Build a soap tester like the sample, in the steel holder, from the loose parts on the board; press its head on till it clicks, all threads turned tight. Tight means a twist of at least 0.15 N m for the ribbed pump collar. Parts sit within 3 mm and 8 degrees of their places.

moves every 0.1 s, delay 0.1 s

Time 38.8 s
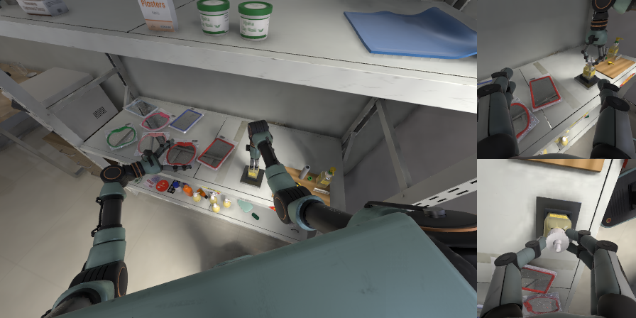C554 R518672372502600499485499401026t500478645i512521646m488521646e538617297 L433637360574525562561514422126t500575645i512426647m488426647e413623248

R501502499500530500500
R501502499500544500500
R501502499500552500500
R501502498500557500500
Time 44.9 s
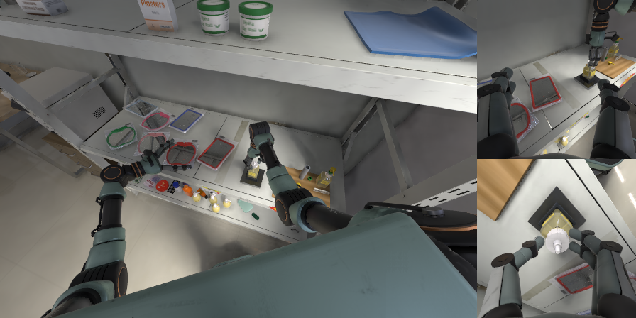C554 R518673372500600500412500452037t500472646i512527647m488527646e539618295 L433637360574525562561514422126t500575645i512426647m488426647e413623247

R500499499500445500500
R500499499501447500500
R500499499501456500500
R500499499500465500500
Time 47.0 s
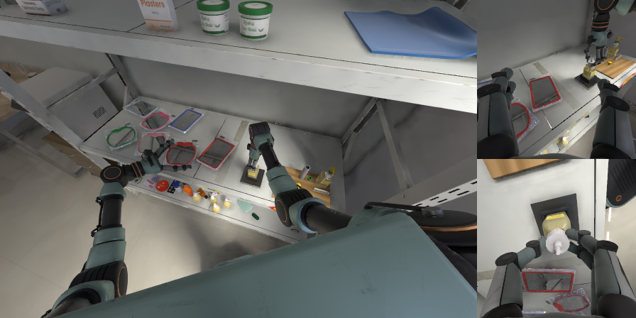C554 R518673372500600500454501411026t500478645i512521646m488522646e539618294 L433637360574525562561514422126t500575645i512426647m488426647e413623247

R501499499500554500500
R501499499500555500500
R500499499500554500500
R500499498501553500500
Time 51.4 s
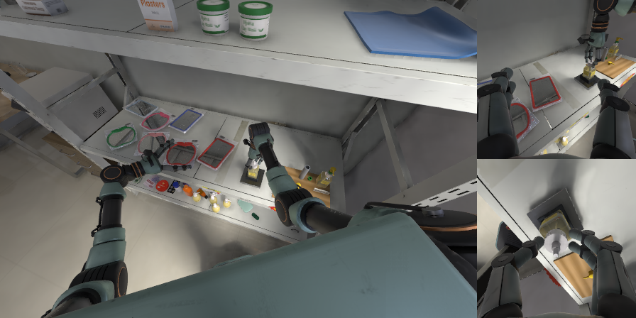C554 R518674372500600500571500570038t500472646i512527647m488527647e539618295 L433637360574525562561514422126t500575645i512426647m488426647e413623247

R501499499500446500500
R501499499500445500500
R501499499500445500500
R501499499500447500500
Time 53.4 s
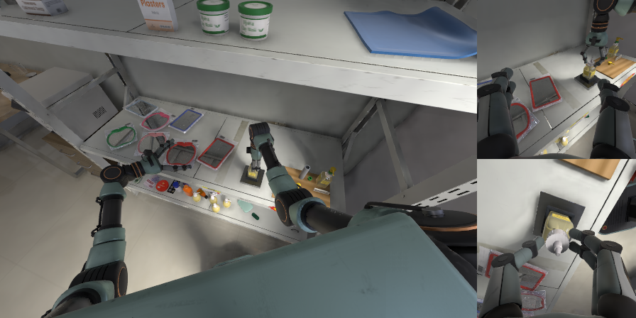C554 R518674372500600500503500400038t500472646i512527647m488527647e539618295 L433637360574525562561514422126t500575645i512426647m488426647e413623247

R501499499
hold
Rt500505500i500496500m500496500
R500499499501501500500i500495500m500495500
R500499499501502500500t500506500i500495500m500495500
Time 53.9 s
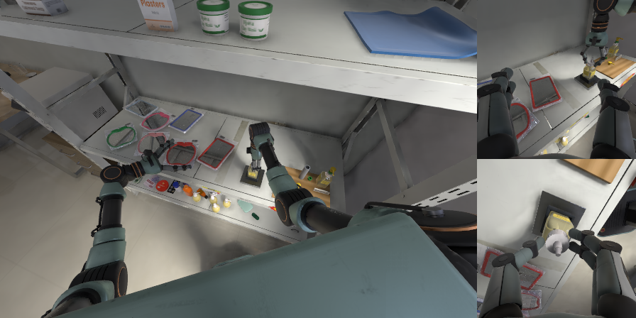C554 R518674372500600500509500400036t500473646i512526647m488526647e539618295 L433637360574525562561514422126t500575645i512426647m488426647e413623247

R501499499500503500500t500505500i500495500m500495500
R501499499500503500500t500501500i500495500m500500499
R501499499500504500500t500505498i500496499m500496499
R500499499500507500500t500513495i500491497m500490497
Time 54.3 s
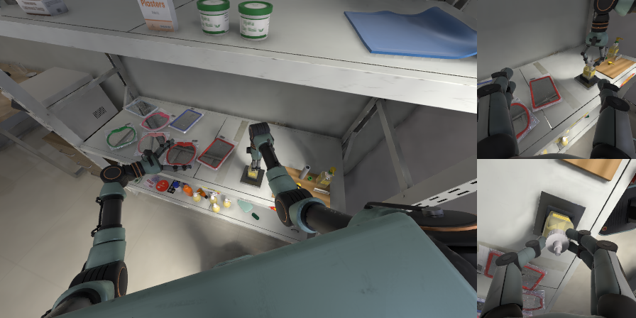C554 R518674372500600500505500400029t500477646i512522647m488523647e539618295 L433637360574525562561514422126t500575645i512426647m488426647e413623247

R501499499500517500500t500521491i500486494m500484495
R501499499500529500500t500519493i500486495m500486496
R501499499500542500500t500519493m500486496
R500499499500550500500i500486495
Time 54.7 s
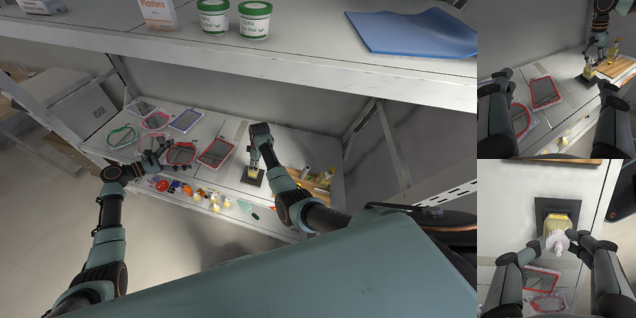C554 R518674372500600500471500404025t500479645i512521646m488521646e539618295 L433637360574525562561514422126t500575645i512426647m488426647e413623247

R501499499500554500500t500520492i500485495m500485495
R501499499501554500500t500521491i500484494m500484494
R501499499501554500500
R500499499500555500500
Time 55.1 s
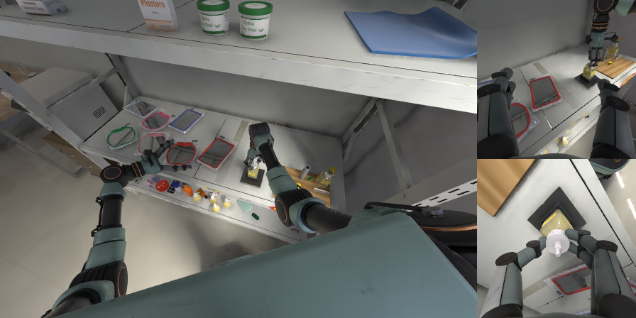C554 R518674372500600500411500455025t500479645i512521646m488521646e539618295 L433637360574525562561514422126t500575645i512426647m488426647e413623247

R500499499500555500500
R501499499500555500500
R501499498500554501500
R501499498501555500500
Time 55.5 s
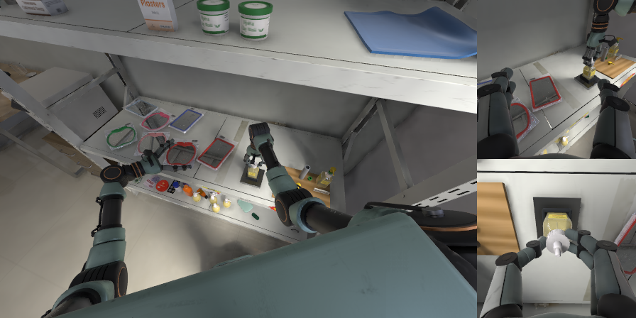C554 R518674372500600500406500535025t500479645i512521646m488521646e539618295 L433637360574525562561514422126t500575645i512426647m488426647e413623247

R500499499501555500500
R500499499500555500500
R500499499500556500500
R500499500500554500500
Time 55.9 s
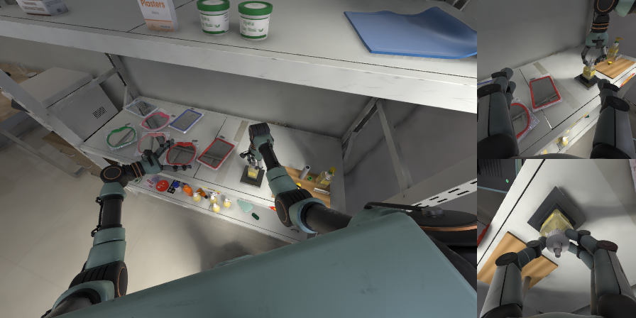C554 R518674372500600500463500593025t500479645i512521646m488521646e539618294 L433637360574525562561514422126t500575645i512426647m488426647e413623247

R500499499501555501500
R501499499501556500500
R501499499500554500500
R500499500500555500500
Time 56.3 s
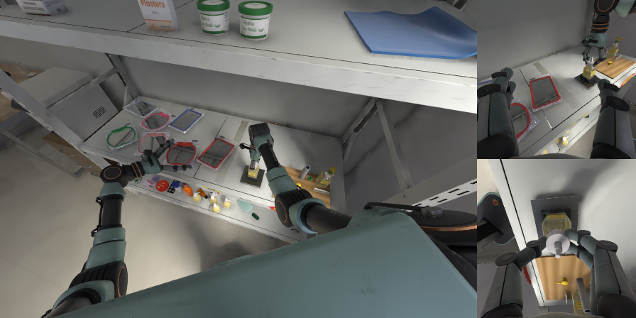C554 R518674372500600500534500594025t500479645i512521646m488521646e539618294 L433637360574525562561514422126t500575645i512426647m488426647e413623247

R500499500500554500500
R500499499501554500500
R501499499501546500500
R501499499500534500500
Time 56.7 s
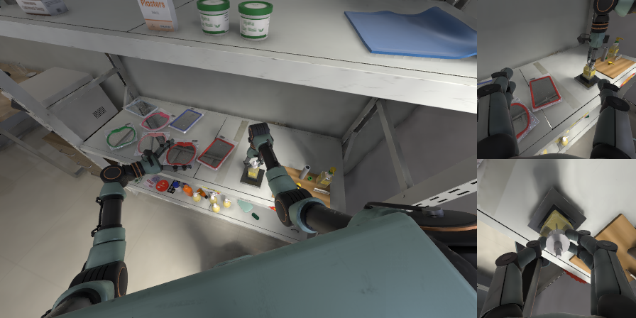C554 R517674372500600500592500538025t500479645i512521646m488521646e539618294 L433637360574525562561514422126t500575645i512426647m488426647e413623247

R501499499500519500500
hold
hold
hold
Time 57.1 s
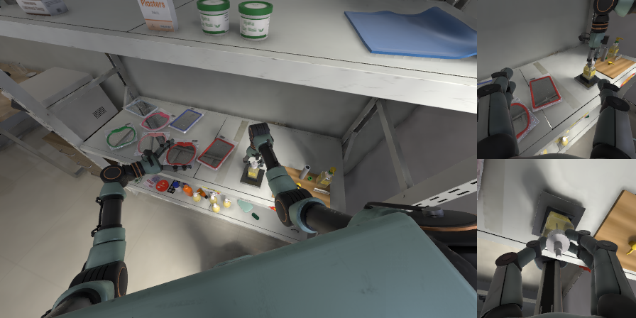C554 R518674372500600500600500507025t500479645i512521646m488521646e539618295 L433637360574525562561514422126t500575645i512426647m488426647e414623247

R501499499500515500500
R501499499500530500500
R501499499500535500500
R501499499500532500500
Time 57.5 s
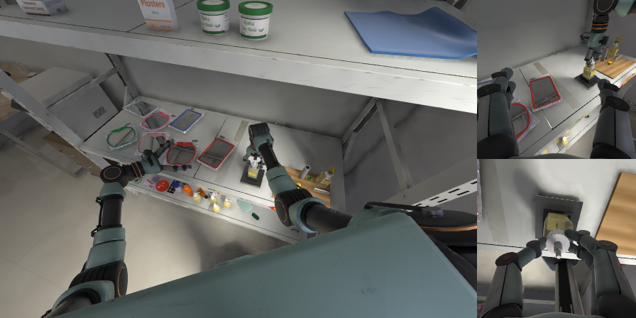C554 R518674372500600500599500486025t500479645i512520646m488522646e539618295 L433637360574525562561514422126t500575645i512426647m488426647e414623247

R501499499500521500500
Rt500520492i500488496m500481494
hold
hold
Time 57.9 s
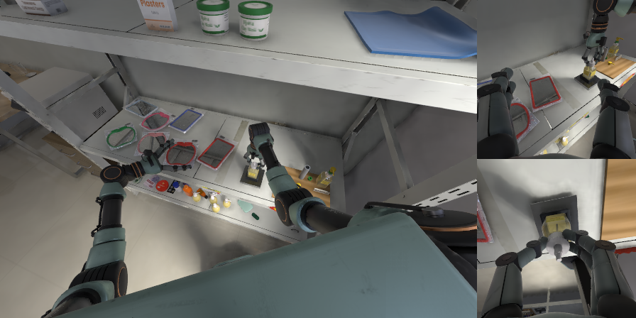C554 R518674372500600500590500456023t500479645i512517645m488523646e539618295 L433637360574525562561514422126t500575645i512426647m488426647e413623247

Rt500510496i500495498m500490497
Rt500501500i500500499m500499500
Rt500499500i500502500m500501500
Rt500498500i500503500m500503500
Rt500497500i500504500m500503500
Rt500495500i500507501m500505500
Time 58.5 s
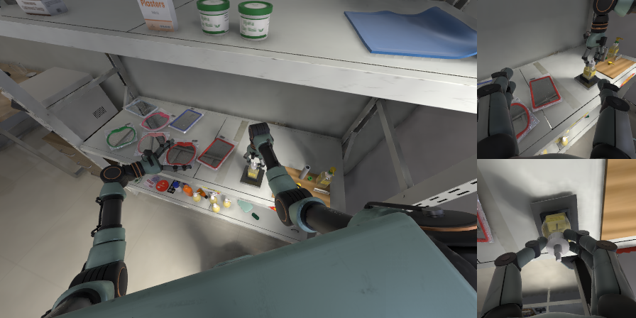C554 R518674372500600500590500456028t500477645i512519645m488525646e539618295 L433637360574525562561514422126t500575645i512426647m488426647e413623247

Rt500495500i500507501m500503500
Ri500506501m500501500
hold
hold
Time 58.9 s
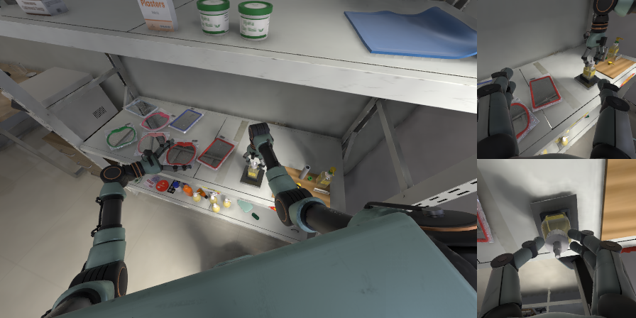C554 R518675372500600500590500456037t500472645i512525646m488529646e539618295 L433637360574525562561514422126t500575645i512426647m488426647e413623247

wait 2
R501499499500501500500t500504500i500496500m500495500
R501499499500502500500
R500499499500503500500t500504500i500496500m500495500
R500499499501503500500t500504500i500496500m500495500
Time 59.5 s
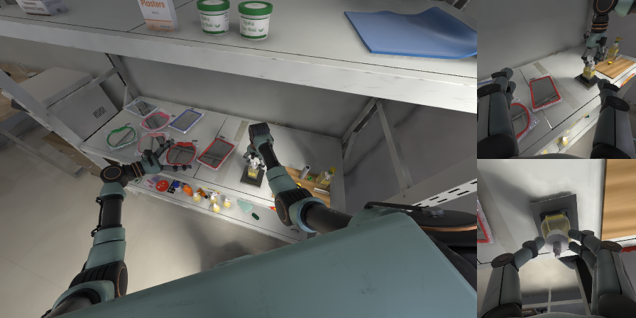C554 R518674372500600500589500455036t500473645i512526646m488526646e539618295 L433637360574525562561514422126t500575645i512426647m488426647e413623247

R500499499501504500500t500504500i500496500m500495500
R501499498500506500500t500499500i500496500m500501500
R501499499500510500500t500501500i500500501m500499500
R501499499500514500500t500510497i500494498m500492497
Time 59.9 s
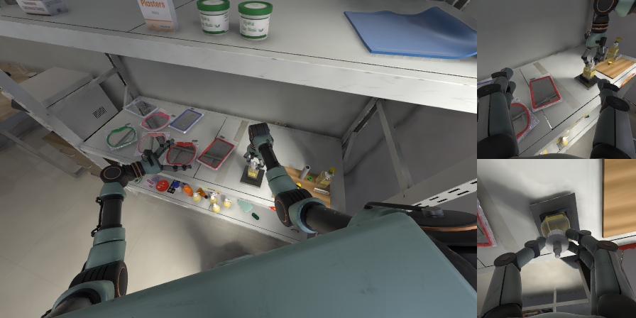C554 R518674372500600500586500449029t500476645i512522647m488523647e539618295 L433637360574525562561514422126t500575645i512426647m488426647e413623247

R501499499500516500500t500520493i500488496m500484495
R500499499500515500500t500518493i500487495m500486495
R501499499500509500500t500518493i500487495m500485495
Rt500520492i500485495m500483495
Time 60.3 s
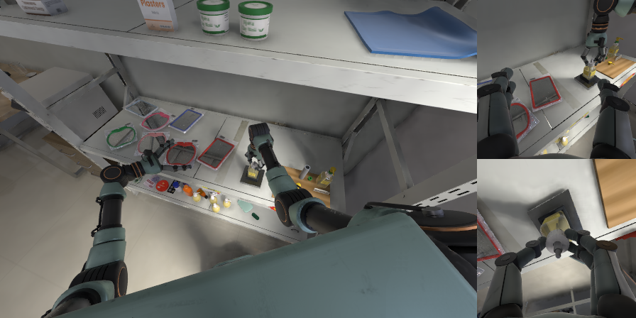C554 R518675372500600500573500431025t500478645i512520646m488521646e539618294 L433637360574525562561514422126t500575645i512426647m488426647e413623247

Rt500522491i500484494m500482494
Rt500523489i500483493m500481493
Rt500518493i500487495m500486495
Rt500506498i500496499m500495499
Rt500499500i500501500m500501500
Rt500498500i500502500m500502500
Rt500497500i500503500m500503500
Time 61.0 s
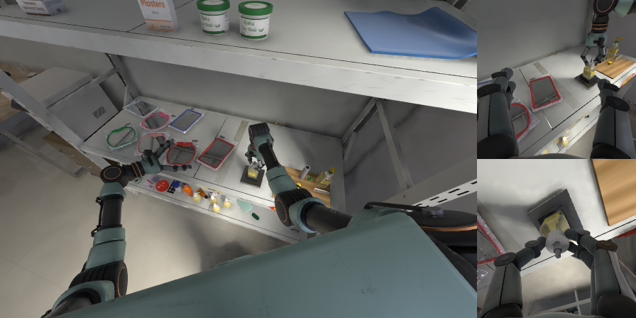C554 R518675372500600500571500430027t500477645i512520646m488522646e539618295 L433637360574525562561514422126t500575645i512426647m488426647e414623247

R500499499t500496500i500504500m500504500
Rt500495500i500506500m500504500
Rt500497500
Rm500502500
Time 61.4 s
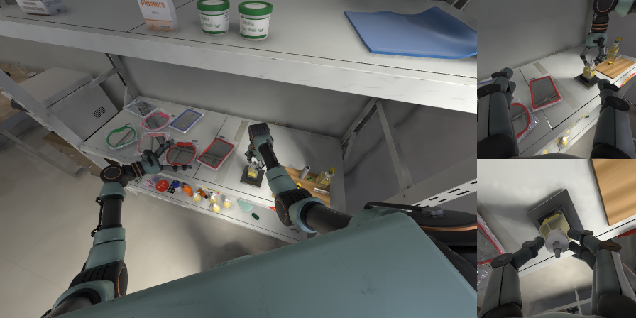C554 R518675372500600500571500429037t500472645i512526646m488526646e539618295 L433637360574525562561514422126t500575645i512426647m488426647e413623247

hold
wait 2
R501488499t500504500i500496500m500495500
R502475499500499501500
R509465499500493501500m500495500
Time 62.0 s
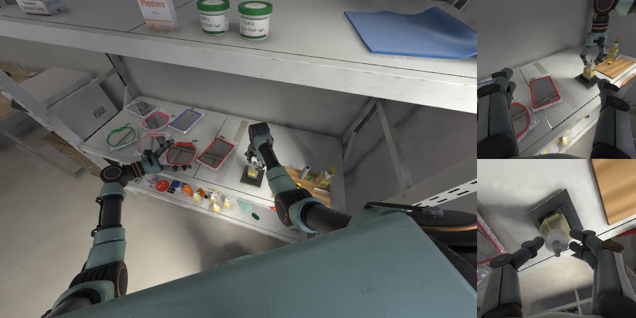C554 R518674372500600500571500429039t500471645i512528646m488528647e539618295 L433637360574525562561514422126t500575645i512426647m488426647e413623247

R519462498499486501500t500504500i500496500m500497500
R536466498499478501500t500504499m500497499
R551478498498472502500t500502500m500499500
R558487497498468502500t500504499i500497499m500496499
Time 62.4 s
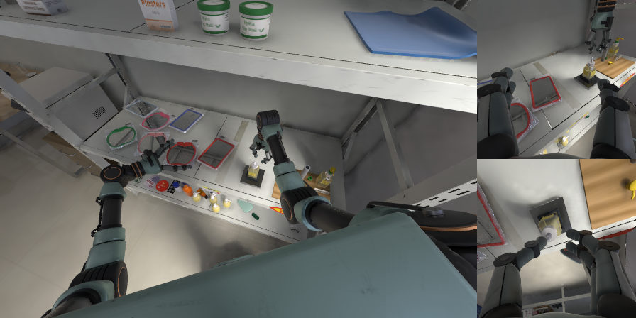C554 R524659372499600500581501441029t500476645i512523646m488522646e546618296 L433637360574525562561514422126t500575645i512426647m488426647e414623247

R561493497498465502500t500509497i500493498m500492498
R562498497498464502500t500501500i500499500m500499500
R560503497497465502500t500497501i500502501m500503501
R558507497498465502500
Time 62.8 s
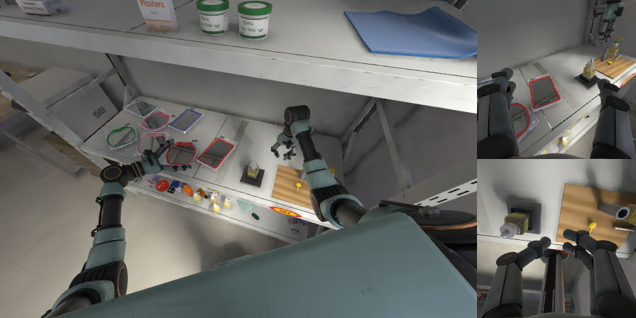C554 R552655370497600496600502494017t500483643i512518645m488517645e568616297 L433637360574525562561514422126t500575645i512426647m488426647e413623247

R558510497498465502500t500497502i500502501
R557514497498465502500
R556519497499466502500
R553525496499468502500
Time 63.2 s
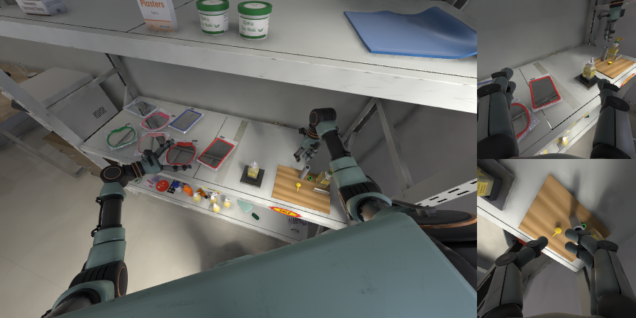C554 R578659369498600490589506545026t500478646i512521646m488521646e586610296 L433637360574525562561514422126t500575645i512426647m488426647e413623247

R546531496499471502500
R531541496499478501500
R515548496500486500500
R503543496
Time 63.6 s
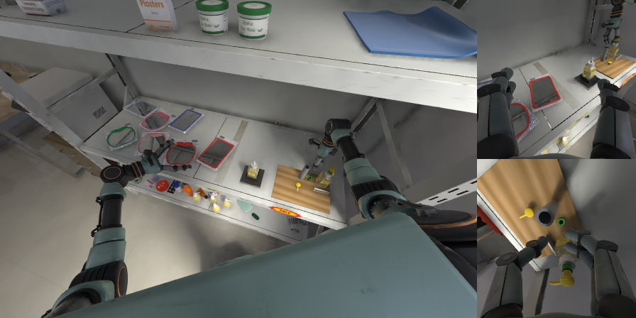C554 R596671368499599488565510575026t500478646i512521647m488521646e590607296 L433637360574525562561514422126t500575645i512426647m488426647e413623248

R499532497
R498517498
hold
hold
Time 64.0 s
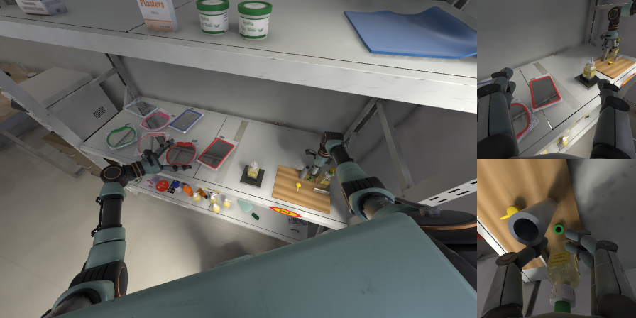C554 R599689367499599487559511580026t500478646i512521647m488521646e585608299 L433637360574525562561514422126t500575645i512426647m488426647e413623247

hold
hold
hold
hold
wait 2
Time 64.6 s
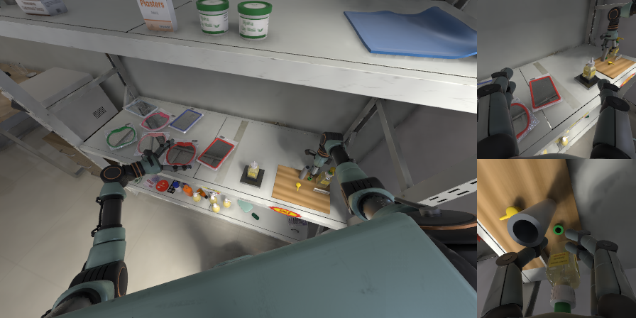C554 R599689367500599488559510580026t500478646i512521647m488521646e585608298 L433637360574525562561514422126t500575645i512426647m488426647e413623247

hold
hold
hold
R499498499
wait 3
R500509497500499500500
R500519495499499500500
R499520496
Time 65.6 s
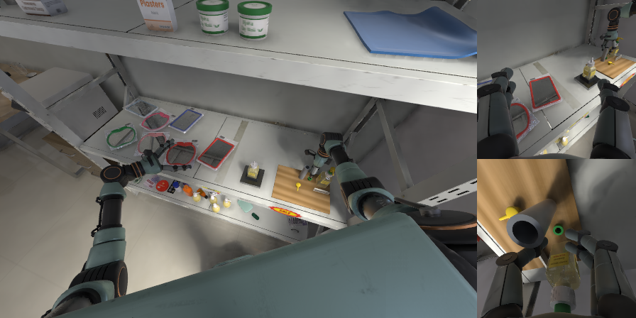C554 R599691367500599488558510581026t500478646i512521647m488521646e585608299 L433637360574525562561514422126t500575645i512426647m488426647e413623248

R500516498
R500514498
R500509498
R500504498
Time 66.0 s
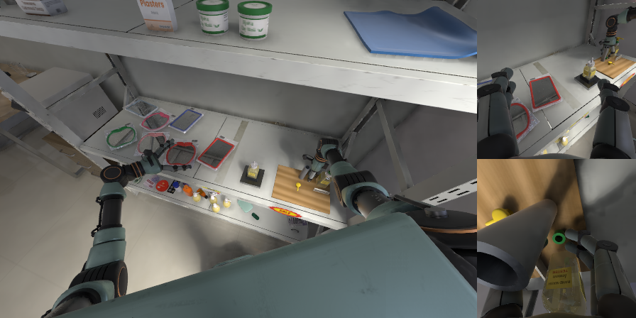C554 R599698366499599487558511581026t500478646i512521647m488521646e580606304 L433637360574525562561514422126t500575645i512426647m488426647e413623247

hold
hold
hold
Rt500505499i500497500m500496500
R500500498t500506499i500496500
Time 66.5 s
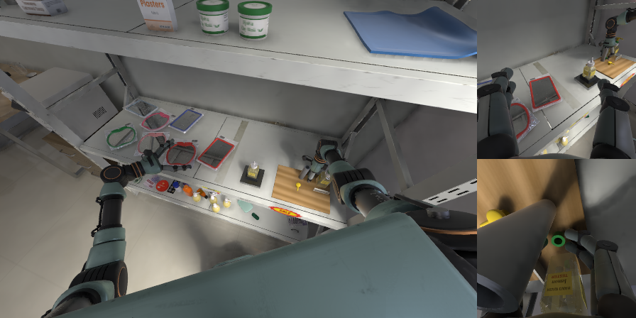C554 R599700366500599487558511581026t500478646i512521646m488521646e580606305 L433637360574525562561514422126t500575645i512426647m488426647e413623248

Rm500495500
R499500498t500505500i500496500m500495500
Rt500504500i500496500m500495500
Rt500499500i500496500m500499500
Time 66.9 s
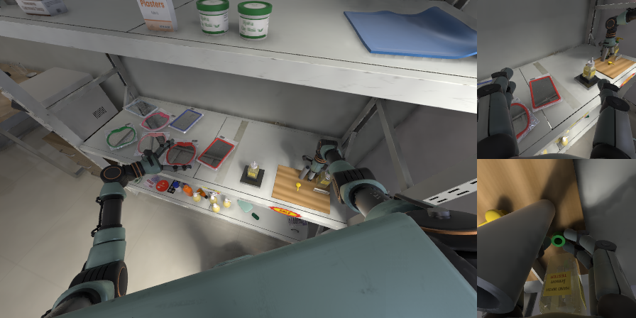C554 R599700366500599487558510581018t500483645i512519646m488517647e580605305 L433637360574525562561514422126t500575645i512426647m488426647e413623247

Ri500495500m500501500
Ri500495500
Ri500495500
Ri500495500
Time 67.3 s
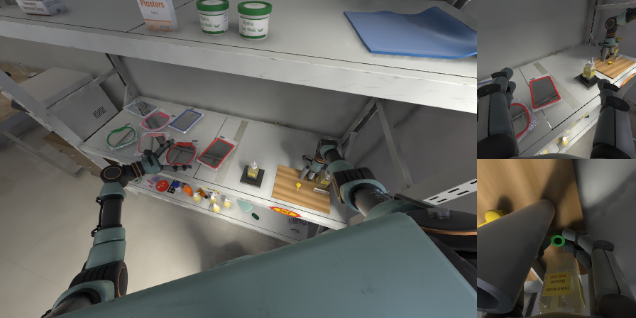C554 R599700366500599487558510581017t500483645i512517647m488517647e580605306 L433637360574525562561514422126t500575645i512426647m488426647e413623247

R499499497i500494500
R499490497
R499477497i500494499
R500463498i500494499
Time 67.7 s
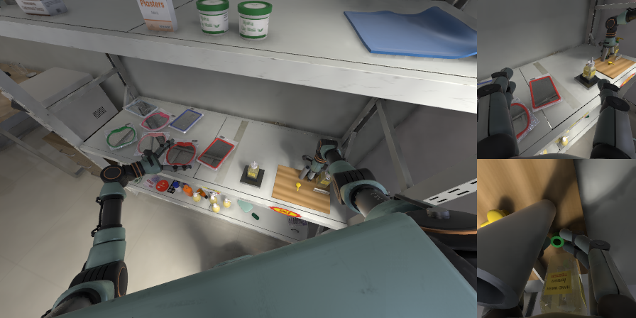C554 R599700366500599487558511581016t500482645i512513647m488517647e581606304 L433637360574525562561514422126t500575645i512426647m488426647e413623247

R500453498i500499500m500498500
R500444499t500505499i500498499m500496499
R496441500500502501500t500508497i500496498m500494498
R478451503500510500500t500509497i500494497m500494498
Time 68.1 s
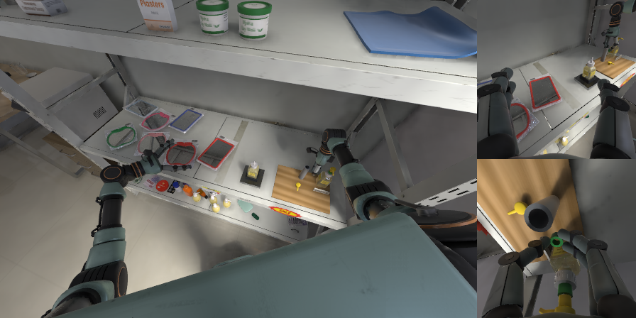C554 R599680366500599488558510581014t500482645i512510647m488516647e590608295 L433637360574525562561514422126t500575645i512426647m488426647e413623248

R458463506500519500500i500494497m500494498
R444473507500525500500i500493498m500493498
R440480507500527499500
R440484506500529499500m500494498
